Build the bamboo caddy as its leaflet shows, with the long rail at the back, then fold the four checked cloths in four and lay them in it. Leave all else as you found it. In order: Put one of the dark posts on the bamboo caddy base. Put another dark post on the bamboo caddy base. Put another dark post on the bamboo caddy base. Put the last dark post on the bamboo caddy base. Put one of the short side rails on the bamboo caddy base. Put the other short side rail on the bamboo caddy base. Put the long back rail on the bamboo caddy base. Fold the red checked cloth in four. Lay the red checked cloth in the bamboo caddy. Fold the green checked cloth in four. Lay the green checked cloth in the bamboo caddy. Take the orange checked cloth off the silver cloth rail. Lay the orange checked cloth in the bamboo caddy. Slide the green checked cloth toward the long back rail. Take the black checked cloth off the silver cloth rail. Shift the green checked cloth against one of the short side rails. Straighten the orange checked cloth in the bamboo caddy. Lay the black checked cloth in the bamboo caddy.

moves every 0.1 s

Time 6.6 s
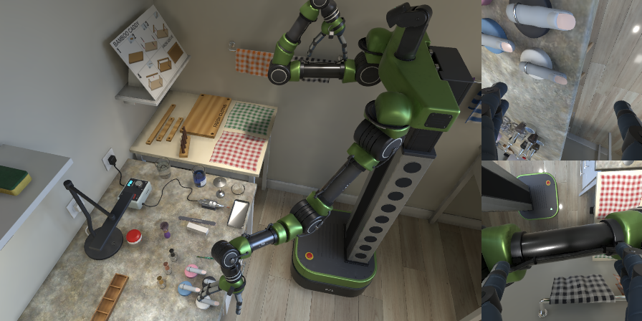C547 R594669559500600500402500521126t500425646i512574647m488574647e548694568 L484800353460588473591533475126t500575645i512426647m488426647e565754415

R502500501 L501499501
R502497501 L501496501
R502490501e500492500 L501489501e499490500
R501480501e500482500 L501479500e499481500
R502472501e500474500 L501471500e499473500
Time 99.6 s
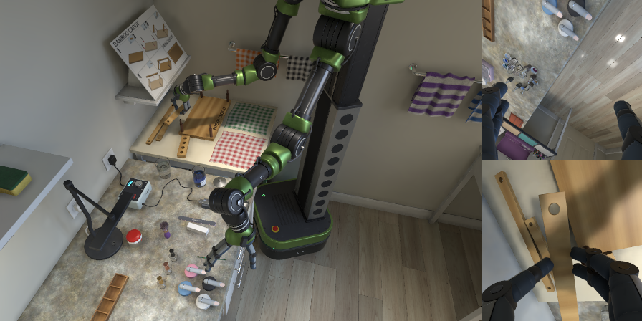C547 R423770596476596512583526450021t500481645i512518647m488519647e534709600 L495736360475588459593533514126t500575645i512426647m488426647e544690449

R524498490497522498500
R522498490497523498500
R520499490496523497500
R518499491496523497500
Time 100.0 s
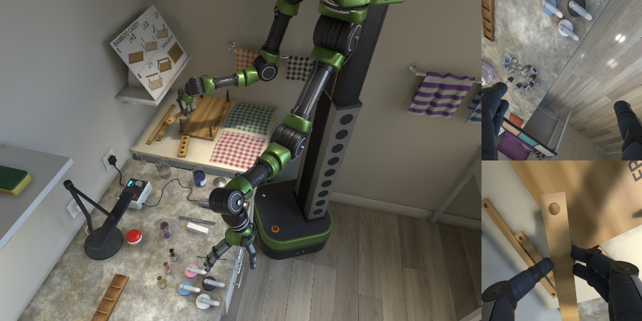C547 R429769593482597513569522431021t500481645i512518647m488519647e534709599 L495736360475588459593533514126t500575645i512426647m488426647e544690449

R517500492496522497500
R516500492496522498500
R514500492496522498500
R513500493496522498500
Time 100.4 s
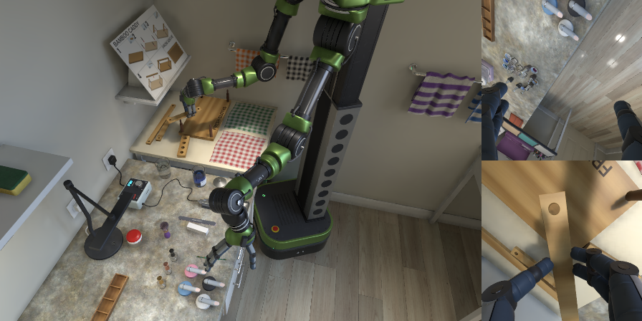C547 R434770590486598513553518417021t500481645i512518647m488519647e532708597 L495736360475588459593533514126t500575645i512426647m488426647e544690449

R512500493495522498500
R513501493495522498500
R512501493495523498500
R512501493496523498500
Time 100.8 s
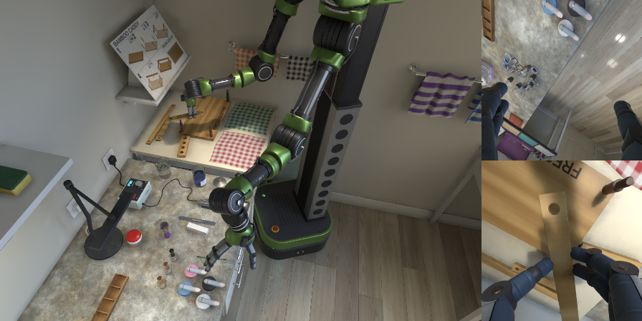C547 R438770587491599510529512405021t500481645i512518647m488519647e529707595 L495736360475588459593533514126t500575645i512426647m488426647e544690449

R512500493496523498500
R513501493496522498500
R512500493495522498500
R512501493495522498500
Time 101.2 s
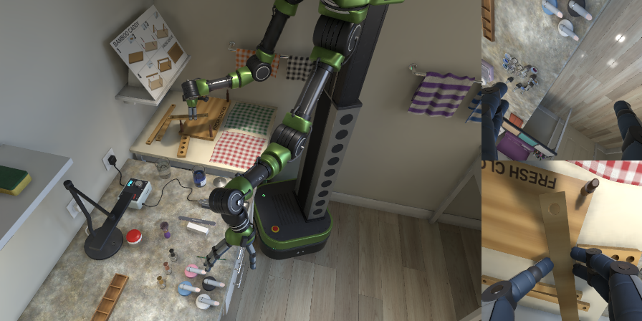C547 R441771585495600507506508400021t500481645i512518647m488519647e526706594 L495736360475588459593533514126t500575645i512426647m488426647e544690449

R512501493495522497500
R512500493495522497500
R512500493496521498500
R511501494496520498500
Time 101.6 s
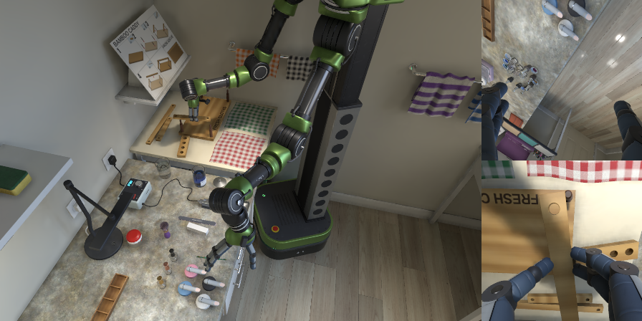C547 R445771582499600503483503401021t500481645i512518647m488519647e524705593 L495736360475588459593533514126t500575645i512426647m488426647e544690449

R510505496497516499500
R507509498497511499500
R505510499498507499500
hold
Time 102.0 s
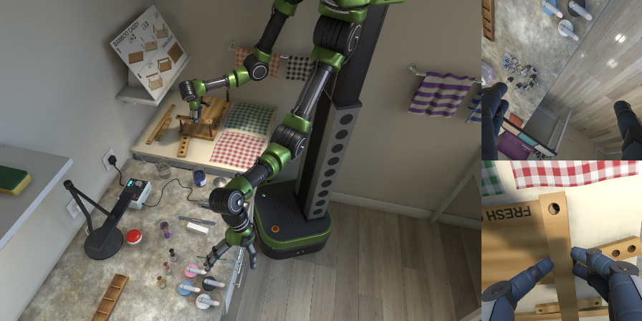C547 R447774581500600500471501404021t500481645i512518647m488519647e523704593 L495736360475588459593533514126t500575645i512426647m488426647e544690449

hold
R500501501
hold
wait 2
R502499501500499500500
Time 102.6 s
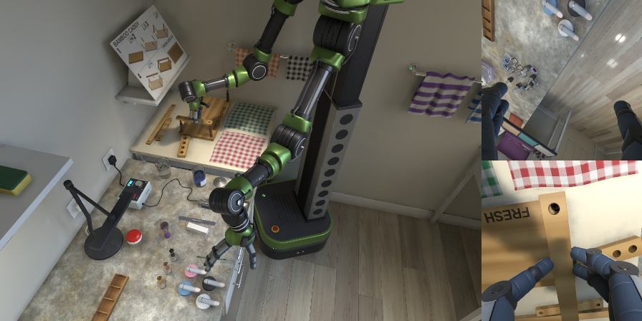C547 R447774581500600500470500405021t500481645i512518647m488519647e522704593 L495736360475588459593533514126t500575645i512426647m488426647e544690449

R503499500
R504500499500498501500
R503501499
R503502500
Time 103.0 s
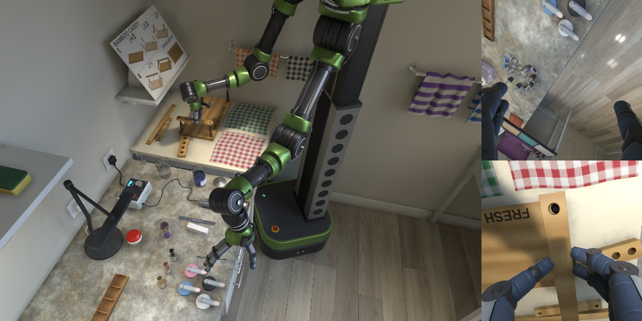C547 R448774580500600500472500404021t500481645i512518647m488519647e523704593 L495736360475588459593533514126t500575645i512426647m488426647e544690449

R502502501
R501503501500500500500
R501503501
R501503501
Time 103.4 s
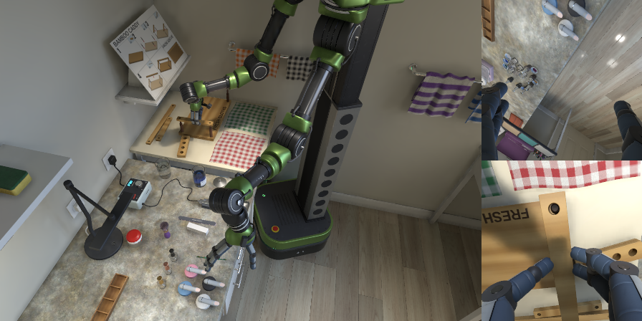C547 R448775580500600500472500404021t500481645i512518647m488519647e523704593 L495736360475588459593533514126t500575645i512426647m488426647e544690449

R501503501
R501504501
R501505501
R501505501
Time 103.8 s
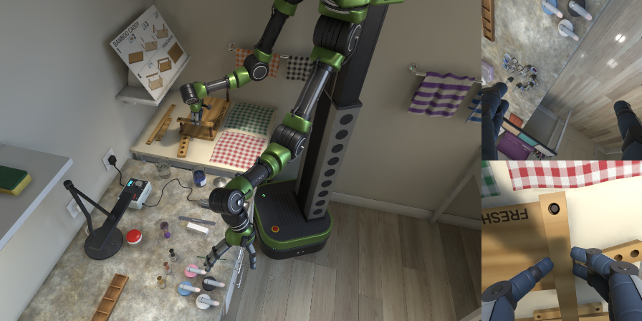C547 R448777580500600501472501404021t500481645i512518647m488519647e523704593 L495736360475588459593533514126t500575645i512426647m488426647e544690449

R501506501
R500507501
R501507501
R501507501
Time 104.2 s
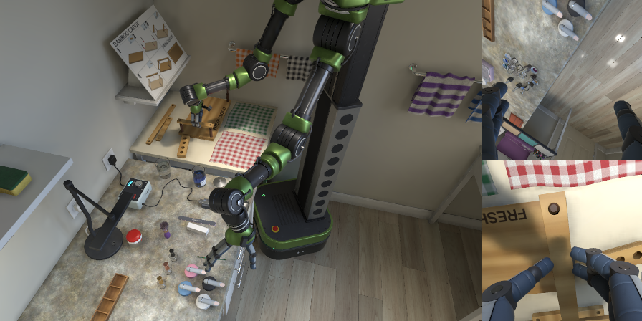C547 R448779580500600500472500404021t500481645i512518647m488519647e522704592 L495736360475588459593533514126t500575645i512426647m488426647e544690449

R501506501
R501506501
R500505501
R500504501
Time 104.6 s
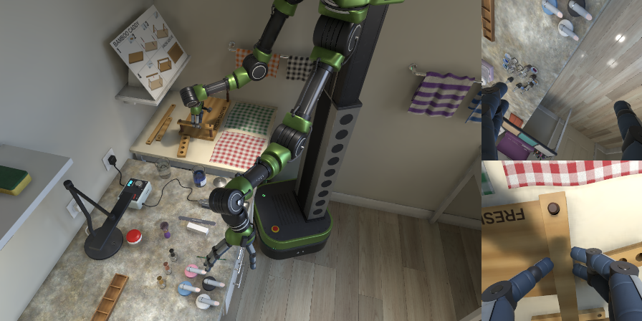C547 R448781580500600500472500404021t500481645i512518647m488519647e522704592 L495736360475588459593533514126t500575645i512426647m488426647e544690449

R501504502
R501503502
R501503502
R501503501
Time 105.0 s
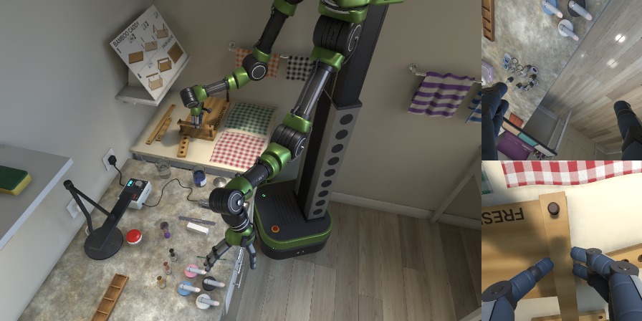C547 R448782580500600500472500404021t500481645i512518647m488519647e521704592 L495736360475588459593533514126t500575645i512426647m488426647e544690449

R501503501
hold
R501499501
hold
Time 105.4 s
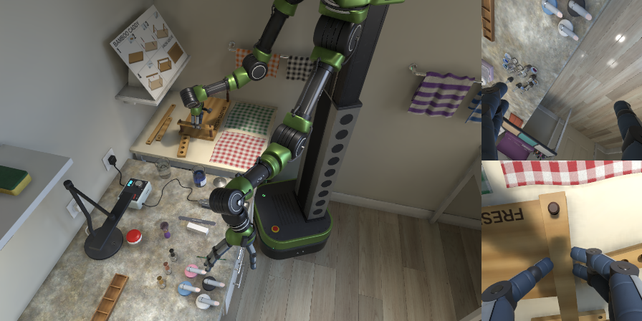C547 R448782580500600500472500404021t500481645i512518646m488519646e521704592 L495736360475588459593533514126t500575645i512426647m488426647e544690449

hold
hold
hold
hold
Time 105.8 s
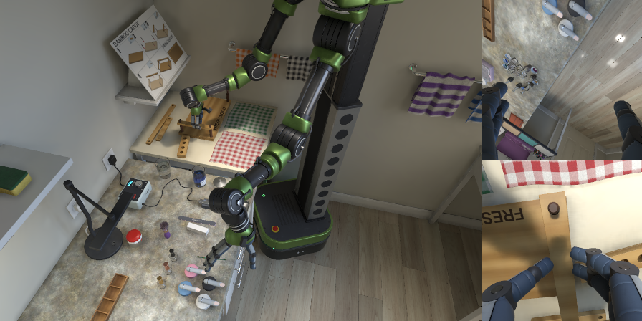C547 R448782580500600500472500404021t500481645i512518646m488519646e521704592 L495736360475588459593533514126t500575645i512426647m488426647e544690449

Rt500510497i500490497m500490497
Rt500502499i500498499m500498499
Rt500499500i500501500m500501500
Rt500499500i500502500m500502500
hold
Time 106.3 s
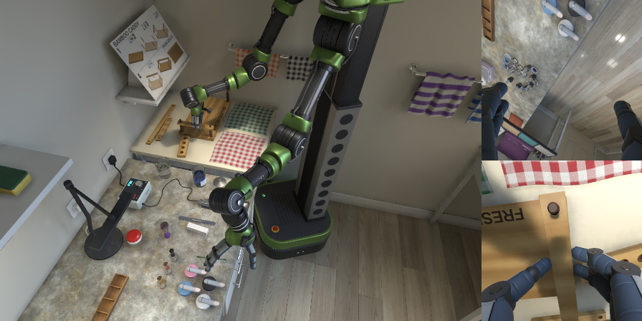C547 R448782580500600500472500404025t500479645i512520647m488521647e521704592 L495736360475588459593533514126t500575645i512426647m488426647e544690449

hold
Rt500497500i500503500m500503500
hold
R501499501m500502500
hold
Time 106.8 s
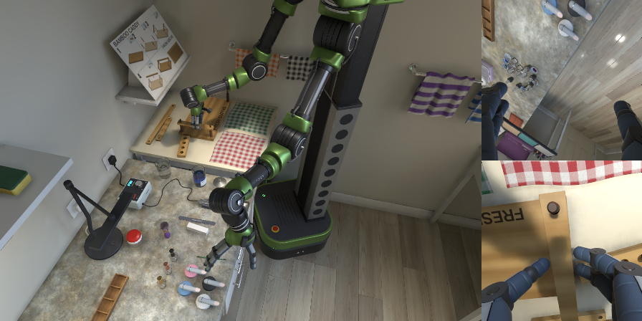C547 R448782580500600500472500404031t500476645i512523647m488524647e521704592 L495736360475588459593533514126t500575645i512426647m488426647e544690449

Rt500497500i500503500m500502500
R501498501t500497500
hold
R501498502
hold
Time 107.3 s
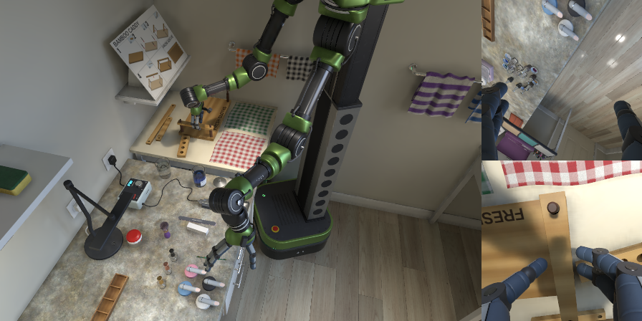C547 R448782580500600500472500404036t500473645i512526647m488526647e522704592 L495736360475588459593533514126t500575645i512426647m488426647e544690449

hold
R501499501
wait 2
R501488501
R500478501500499500500i500499500
R499472503501494501500
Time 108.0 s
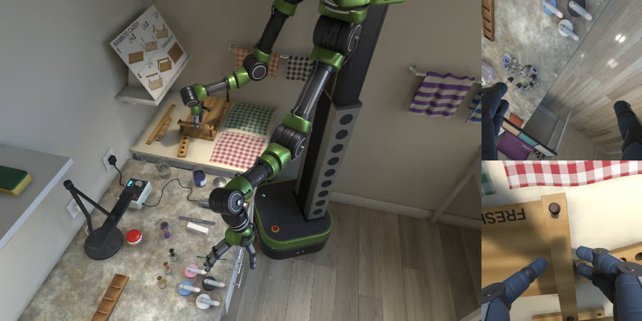C547 R448779580500600500472500404036t500473645i512526647m488526647e522704592 L495736360475588459593533514126t500575645i512426647m488426647e544690449

R496474506502487502500t500501500m500499500
R494481508503482503500
R493489509504479504500
R493495509504477505500t500504499i500496499m500497499
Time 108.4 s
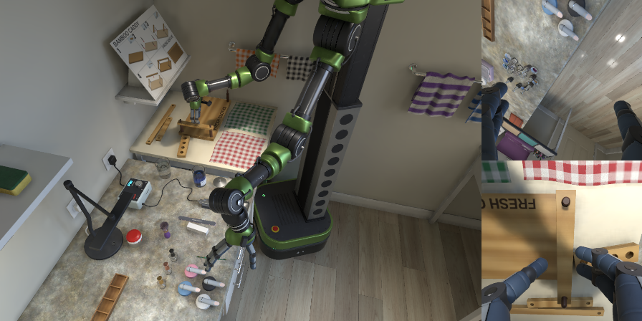C547 R446773582497600503487502401034t500474645i512525647m488525647e526706593 L495736360475588459593533514126t500575645i512426647m488426647e544690449

R493497509504477505500t500501500i500499500m500499500
R493498509504476505500t500503499i500497499m500497499
R493498509504477505500t500499500i500501500m500501500
R493499510504476505500t500503500i500498500m500498500
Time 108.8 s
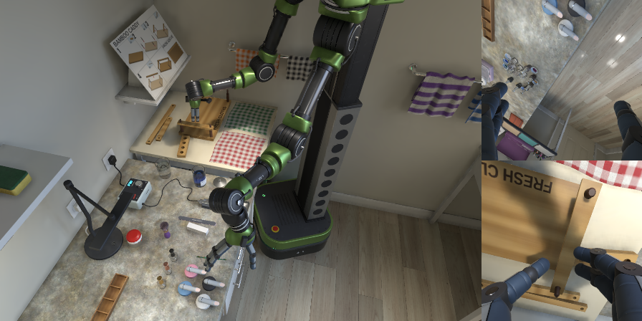C547 R444772584492600505509506401030t500476645i512523646m488523646e531707595 L495736360475588459593533514126t500575645i512426647m488426647e544690449

R493499510504477505500t500500501i500499501m500499501
R493499510504477505500t500502500i500498500m500498500
R493498510504477505500t500499500i500501500m500501500
R492499510505476505500t500500501i500499500m500499500
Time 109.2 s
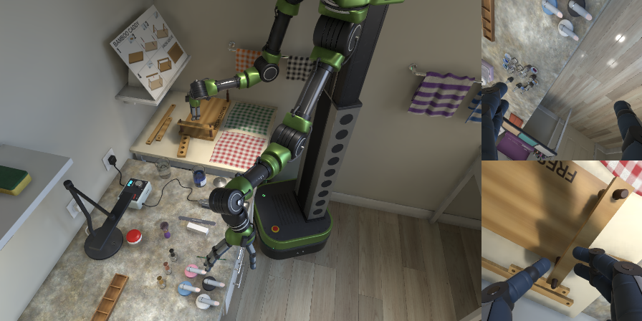C547 R441772587485599507535512407028t500477645i512522646m488522646e536709598 L495736360475588459593533514126t500575645i512426647m488426647e544690449

R491499510505476504500t500500501
R490499511505477504500t500504499i500497499m500497499
R488499512505477504500t500501499i500499500m500499500
R485500512505477504500
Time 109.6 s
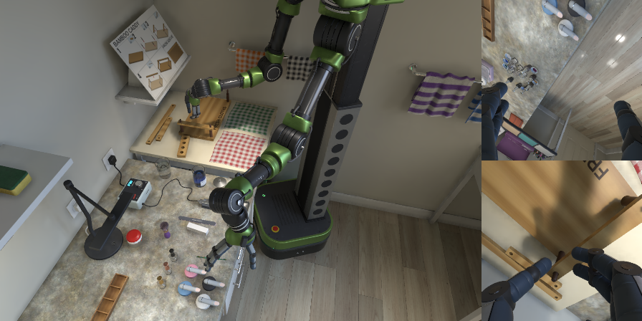C547 R438772590479598508557518420024t500479645i512520646m488521646e541710600 L495736360475588459593533514126t500575645i512426647m488426647e544690449

R482500513506477504500i500501500m500501500
R479500514507477504500t500503500i500498500m500498500
R477500515507477504500t500501500
R475500516508477504500t500503499i500497499m500497499
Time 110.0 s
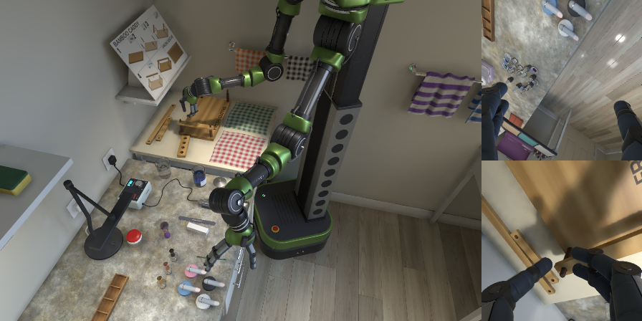C547 R431772594474596508574526438023t500480645i512520646m488520646e542710601 L495736360475588459593533514126t500575645i512426647m488426647e544690449

R474500516508478503500t500500501i500499500m500499500
R474501517508478503500t500502500i500499500m500499500
R473501516508478503500t500500501i500500501
R475501515507479503500t500502499i500498500m500498500
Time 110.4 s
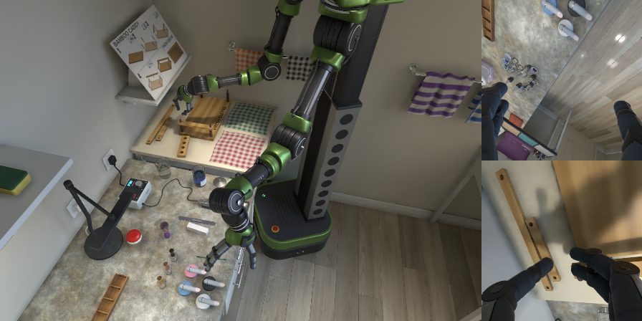C547 R423772598469595510586532459020t500481645i512518646m488518646e539710602 L495736360475588459593533514126t500575645i512426647m488426647e544690449

R478500514507481503500t500499500i500500501m500500501
R482500512505485503500
R486499510504488502500i500501500
R492500507
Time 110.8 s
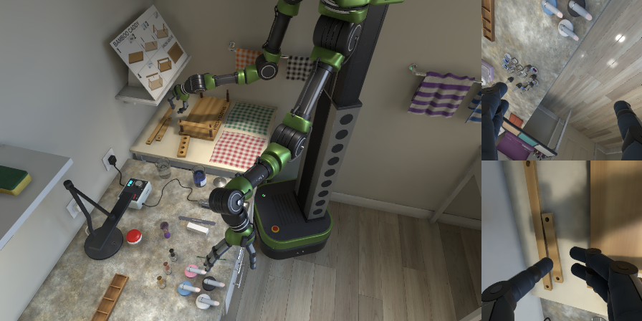C547 R416772602465593510591536478021t500481645i512518647m488518647e536709603 L495736360475588459593533514126t500575645i512426647m488426647e544690449

R496499504501496501500
hold
hold
hold
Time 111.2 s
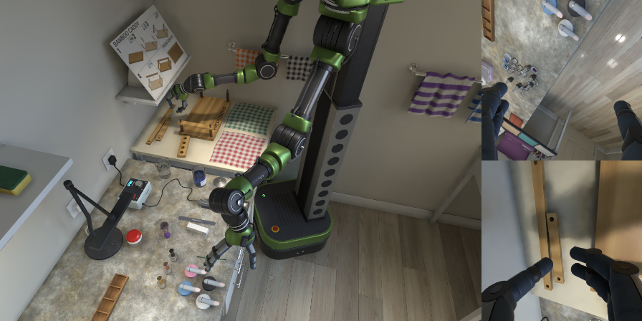C547 R415772603464593509591537481021t500480645i512519647m488519647e535709603 L495736360475588459593533514126t500575645i512426647m488426647e544690449

hold
R501502501 L501501501
R501508501e498508500 L501507501e499507499
R501517501e498517500 L501516501e499516499
R501527501e498525500 L501525502e499525500
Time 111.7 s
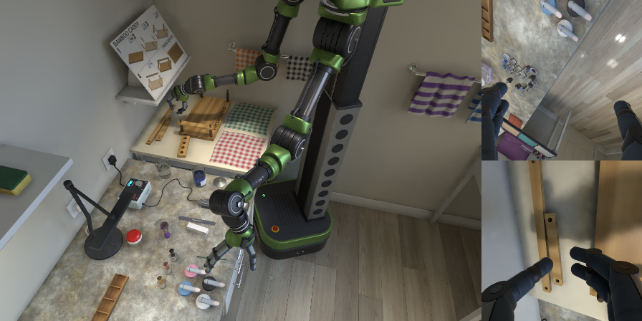C547 R415774603464593510591537481021t500480645i512519647m488519647e535711603 L495738360475588459593533514126t500575645i512426647m488426647e544691449

R501533501e497528500 L501532501e499528500
R500533501e497528500 L501533501e499529500
R500532501e498528500 L501532501e499528500
R500529501e498528500 L501528501e499528500
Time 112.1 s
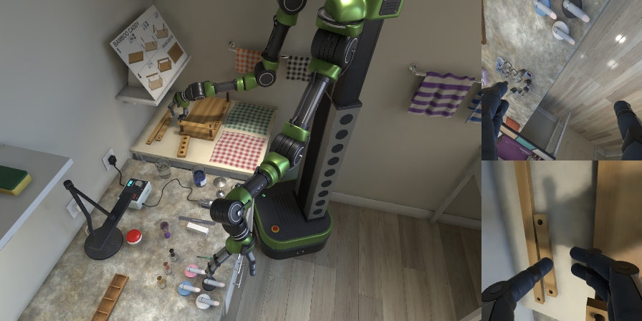C547 R415785603464593509591537481021t500480645i512519647m488519647e535719603 L495748360475588459593533514126t500575645i512426647m488426647e544700449

R501526501e499529500 L501525502e499528499
R501521501e500529500 L501519502e498527499
L501512501
L501505501
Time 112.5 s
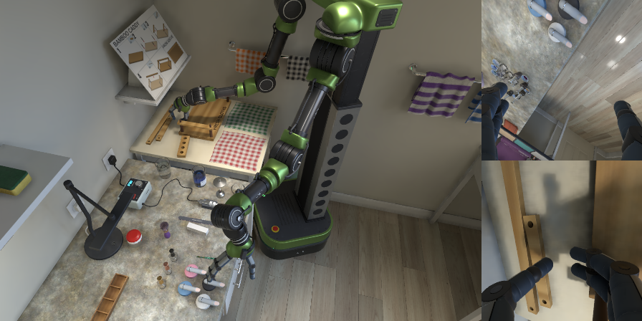C547 R415792603464593510591537481021t500480645i512519647m488519647e535728603 L495755360475588459593533514126t500575645i512426647m488426647e544709449

hold
hold
R500500501
R494501501
R486501500
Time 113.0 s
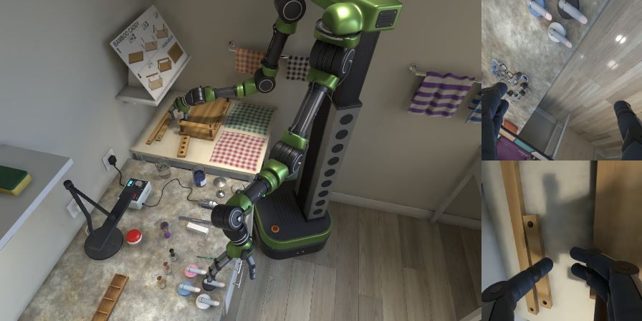C547 R415792603464593510591537481021t500480645i512519647m488519647e535729603 L495756360475588459593533514126t500575645i512426647m488426647e544710449

R476502499
R468501498500499500500
R463503496
R461503493
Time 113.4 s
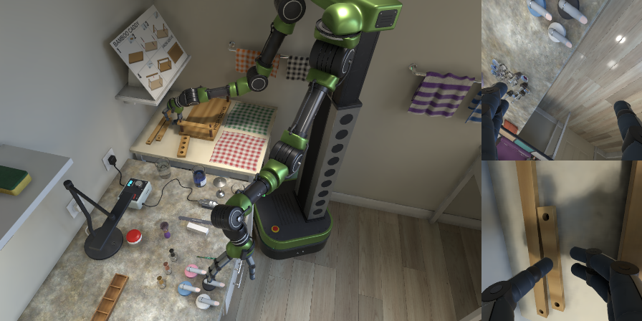C547 R404793602464593509591537482021t500480645i512519647m488519647e526726602 L495756360475588459593533514126t500575645i512426647m488426647e544710449

R461504490
R464504487
R472507489
R482508493
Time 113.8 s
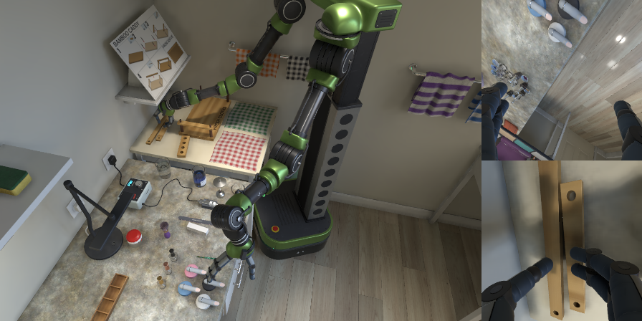C547 R393795598464593510591537482021t500480645i512519647m488519647e511719600 L495756360475588459593533514126t500575645i512426647m488426647e544710449

R492507497
hold
hold
hold
